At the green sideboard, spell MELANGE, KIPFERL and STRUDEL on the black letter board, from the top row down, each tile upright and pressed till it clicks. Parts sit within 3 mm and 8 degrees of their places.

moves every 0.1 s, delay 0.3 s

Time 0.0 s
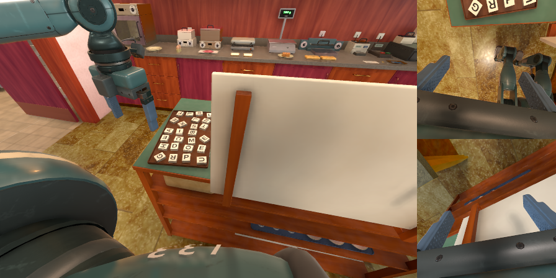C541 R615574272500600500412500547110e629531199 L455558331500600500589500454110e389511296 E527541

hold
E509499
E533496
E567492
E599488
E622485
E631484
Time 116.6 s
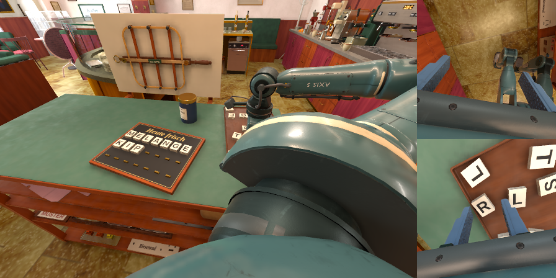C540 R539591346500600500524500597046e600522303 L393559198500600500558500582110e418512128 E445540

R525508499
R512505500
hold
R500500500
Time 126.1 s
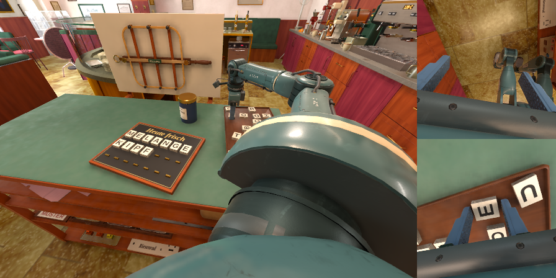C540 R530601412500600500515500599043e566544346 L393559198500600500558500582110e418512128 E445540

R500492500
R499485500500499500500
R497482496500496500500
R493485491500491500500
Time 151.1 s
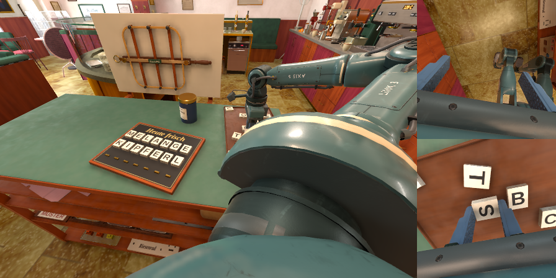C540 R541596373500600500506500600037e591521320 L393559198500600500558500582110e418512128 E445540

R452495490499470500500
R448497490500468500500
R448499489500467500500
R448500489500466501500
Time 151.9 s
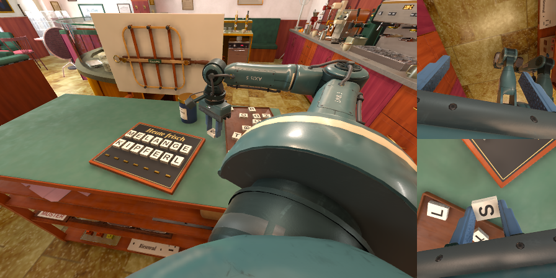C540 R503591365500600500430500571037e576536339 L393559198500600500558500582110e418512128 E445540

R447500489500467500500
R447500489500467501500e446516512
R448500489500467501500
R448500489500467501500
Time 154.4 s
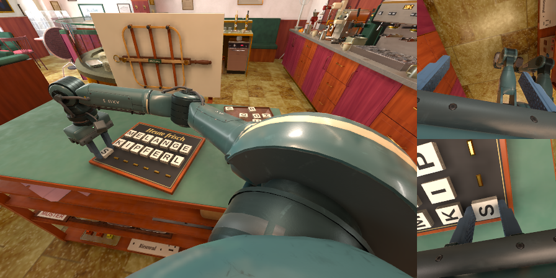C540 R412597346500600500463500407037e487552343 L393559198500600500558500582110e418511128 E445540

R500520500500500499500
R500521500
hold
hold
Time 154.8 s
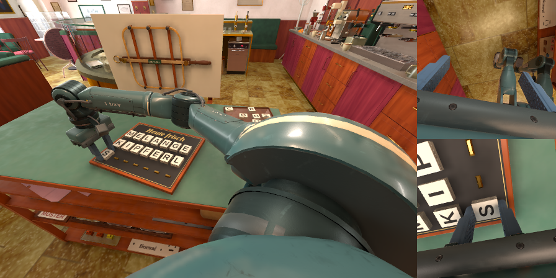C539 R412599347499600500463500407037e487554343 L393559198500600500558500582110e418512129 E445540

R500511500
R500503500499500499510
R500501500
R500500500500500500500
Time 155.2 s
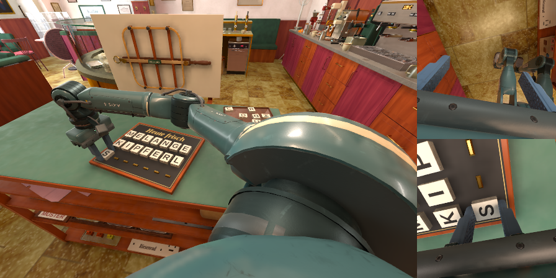C539 R412599347500600501463500407037e486554343 L393559198500600500558500582110e418512129 E445540

hold
R500498500
R500492500
R501485500
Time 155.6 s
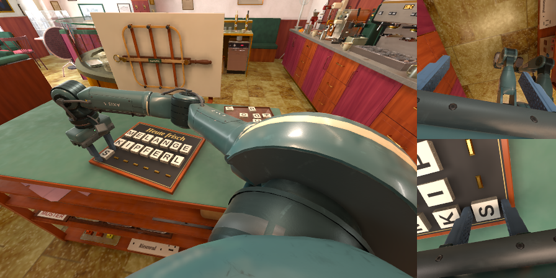C540 R412599346500600500463500407047e487553342 L393559198500600500558500582110e418511128 E445540

R506485501500504500500
R512489503500509500500
R521492506500516500500
R530494508500523500500
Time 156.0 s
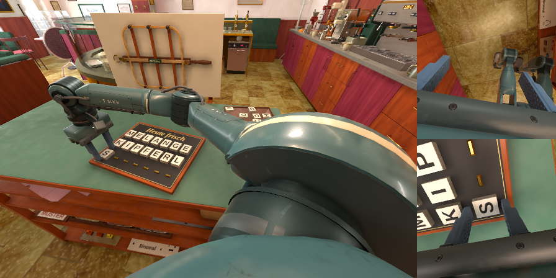C540 R413596346500600500463500407047e487552343 L393559198500600500558500582110e418511128 E445540

R537496509500529500500
R542497510499533500500
R544499510499534499500e544497515
R544500510500534499500e543496512
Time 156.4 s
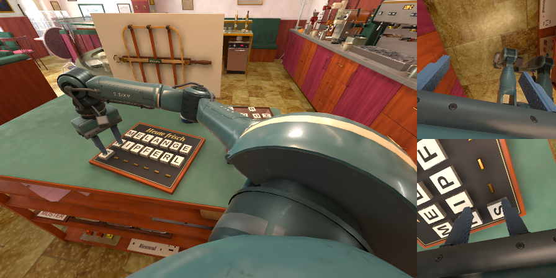C540 R421592349500600501443500418047e495552347 L393559198500600500558500582110e418512128 E445540

R543500510500534499500
R543501510499534500500
R544500511499534500500
R544500511500535499500
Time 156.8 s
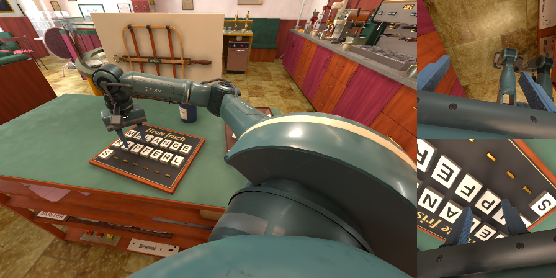C540 R438591352500600500413500450047e514551354 L393559198500600500558500582110e418511128 E445540

R543500510500534499500
R543500510500534500500
R543500510500534500500
R544500511500534500500
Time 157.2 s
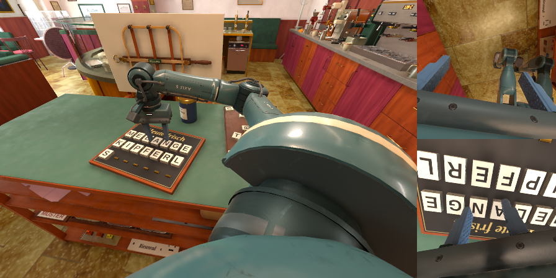C540 R459591357500600500400500507047e533551355 L393559198500600500558500582110e418512128 E445540

R543500510499534500500
R543500510499534500500
R543501511500534499500
R543500511500534499500
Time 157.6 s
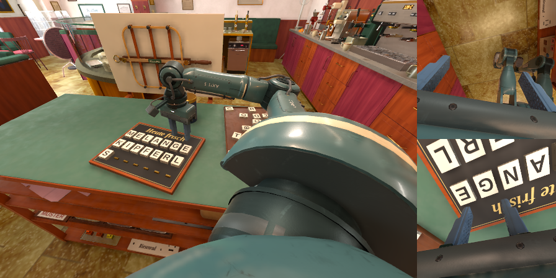C540 R479591362500600501417499555047e553548352 L393559198500600500558500582110e418512128 E445540

R544500510500534500500
R544500510500534500500
R543500511500534500500
R542501511500533500500
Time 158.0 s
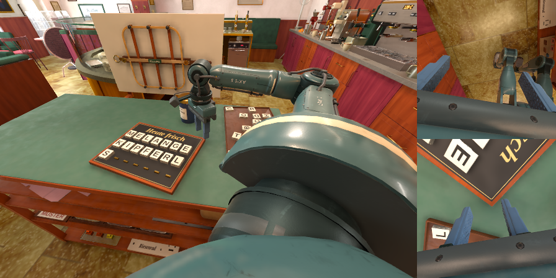C540 R498591366500600500455500589047e569541344 L393559198500600500558500582110e418512128 E445540

R541503510500531499500
R537504508499528499500
R527506506500521500500
R517508504500514500500
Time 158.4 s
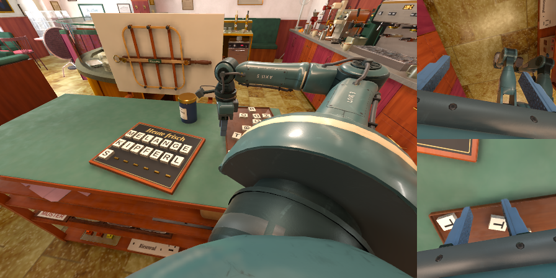C540 R517591371500600500505500600047e582533333 L393559198500600500558500582110e418512128 E445540

R508506502
hold
R500500500500500500500
hold
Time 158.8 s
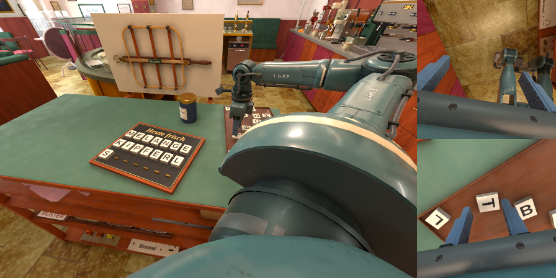C540 R529594373500600500537500593047e587528327 L393559198500600500558500582110e418512128 E445540

R500501500
R500507500
R499514500
R499515500
R500512500e500503501
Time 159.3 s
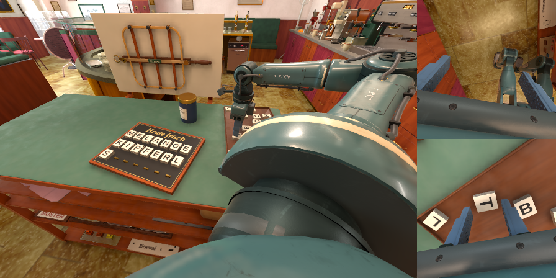C540 R530594374500600500539500592047e588528327 L393559198500600500558500582110e418512128 E445540

R500507499e501504500
R500503500500500500480
hold
R500501500
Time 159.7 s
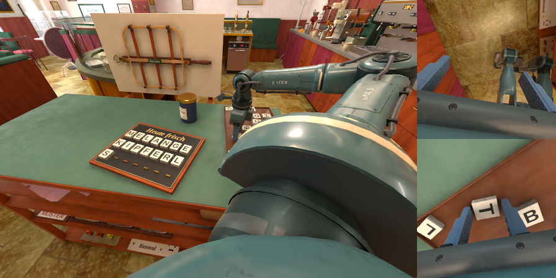C540 R530600373500600500539500592047e587528328 L393559198500600500558500582110e418512128 E445540

hold
R500499500
R500492500
R499485500
R493483498
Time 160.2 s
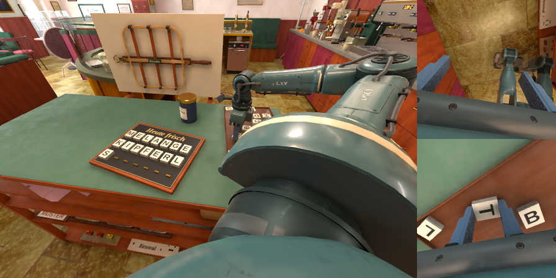C540 R530601373500600500539500592037e587529328 L393559198500600500558500582110e418512128 E445540

R484485495
R471488491
R459491488
R449494485
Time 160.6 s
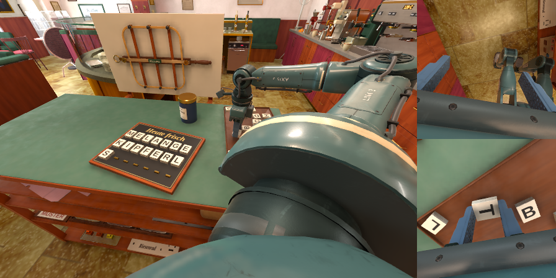C540 R528596373500600500539500592037e587529328 L393559198500600500558500582110e418512128 E445540

R443496484
R441498483500499500500
R440499482
R441500483
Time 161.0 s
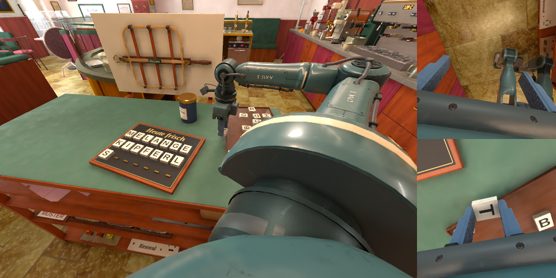C540 R511591368500600500539500592037e580534336 L393559198500600500558500582110e418511128 E445540

R441500483e443520521
R440500483e441517516
R440500483501499500500e439514511
R440501482e438514505
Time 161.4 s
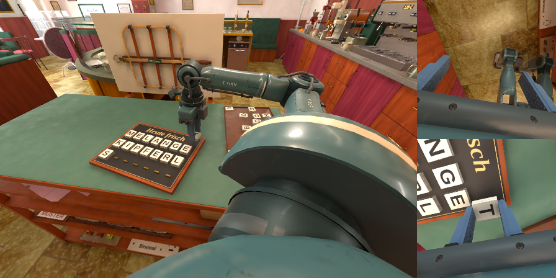C540 R485591361500600500538500592037e559547349 L393559198500600500558500582110e418511128 E445540

R440500482e438510500
R440501482e440500496
R441501483e445492493
R445501484
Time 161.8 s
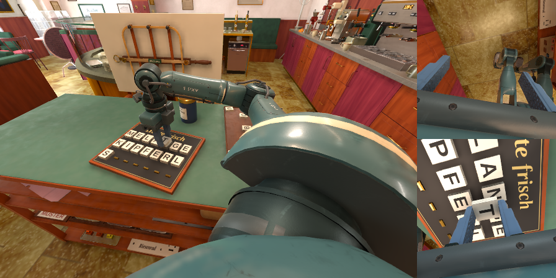C540 R459591354501600500538500593037e532553355 L393559198500600500558500582110e418511128 E445540

R451503485500499501500
R463506489
R476507494
R489505497
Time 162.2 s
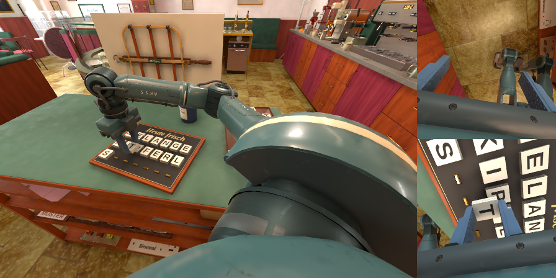C540 R436591347501600500537499593037e507552352 L393559198500600500558500582110e418511128 E445540

R497502499
hold
hold
R500505501
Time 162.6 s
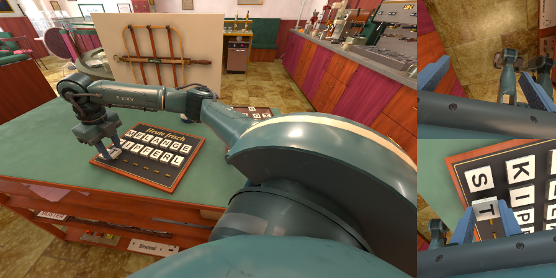C540 R422593343500600500537500593037e496552347 L393559198500600500558500582110e418511128 E445540

R500510501
R500510501
R500508500
R500510500
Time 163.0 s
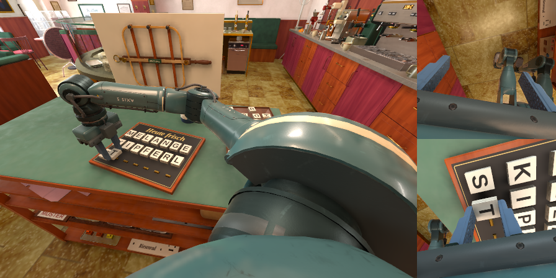C540 R422595343500600500537500593037e496553348 L393559198500600500558500582110e418511128 E445540

R500514500
R500517501
R500521501
R501522501
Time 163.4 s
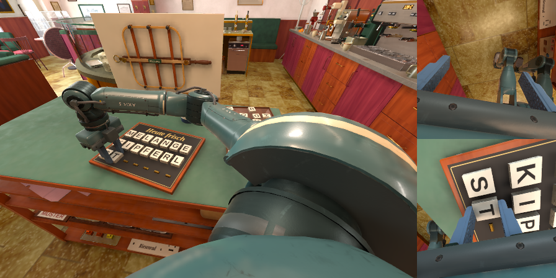C539 R422598343500600500537500593037e496554348 L393559198500600500558500582110e418512128 E445540

hold
hold
hold
R500511501
R500503501500500499510
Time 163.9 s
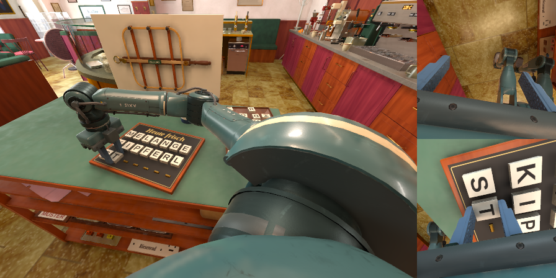C539 R421598343499600500537500593037e496555348 L393559198500600500558500582110e418512129 E445540

R500501501
R500498500
hold
R500498500
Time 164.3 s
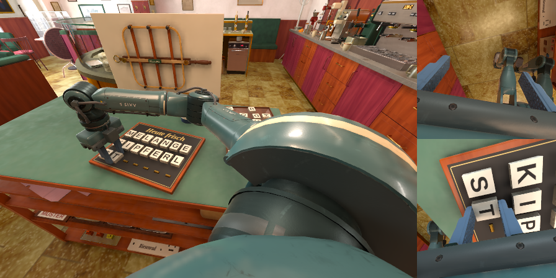C540 R422599343500600500537500593042e496555347 L393559198500600500558500582110e418511128 E445540

R500492500
R501485500
R507485503500499500500
R515489508
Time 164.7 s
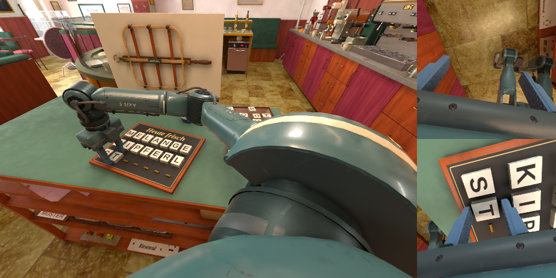C540 R422598343500600500537500593047e496554347 L393559198500600500558500582110e418511128 E445540

R528493515500498500500
R540495520500496500500
R550496525500495500500
R555497528500495500500
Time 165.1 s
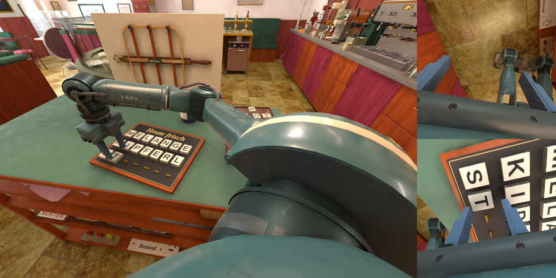C540 R425593345500600500536500593047e499552349 L393559198500600500558500582110e418511128 E445540

R557499529500495499500
R557500530500496499500
R557500531499496500500
R556500532499495500500
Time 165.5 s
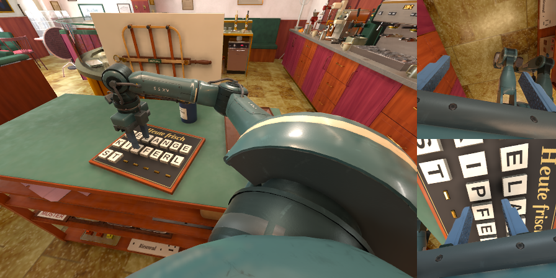C540 R446591355499600500529500596047e520551355 L393559198500600500558500582110e418511128 E445540

R555500533500495500500
R555501533500495499500
R555500534500495499500
R554500535500495500500
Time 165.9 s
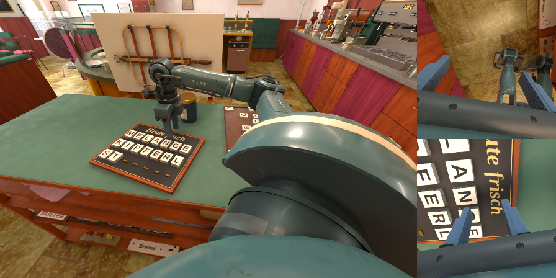C540 R471590368500600500523500597047e544548354 L393559198500600500558500582110e418511128 E445540

R554500535500495500500
R554500535500495500500
R553500537501495500500
R552500537501495500500
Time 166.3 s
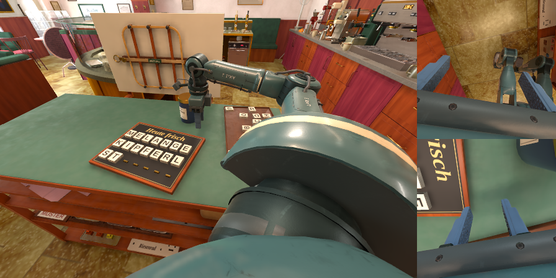C540 R495591383500600500515500599047e562544348 L393559198500600500558500582110e418511128 E445540

R552500538500495500500
R552500538500495499500
R552500539501495499500
R549501539501495500500
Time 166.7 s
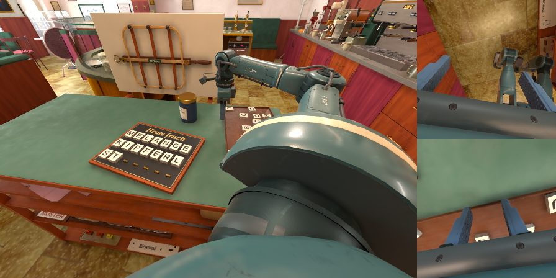C540 R519590399499600500508500600047e570540344 L393559198500600500558500582110e418511128 E445540

R544502536501495500500
R538503532501496499500
R530506525501497499500
R520509519
